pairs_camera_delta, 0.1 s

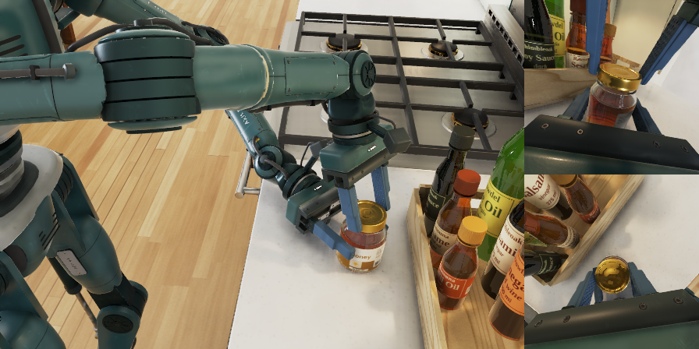R 157 56 726, 23 89 38, -73 42 -54, 58. L 157 99 759, 64 55 -53, -77 39 -51, 67. Camera 595, 1 -78 -62

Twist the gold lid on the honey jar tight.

R: position x=+0 y=-1 z=+1 rotation rx=+0.4 ry=+2.0 rz=+1.3 grip=-10 | L: position x=+1 y=+1 z=-1 rotation rx=+0.1 ry=-0.9 rz=-1.3 grip=-10
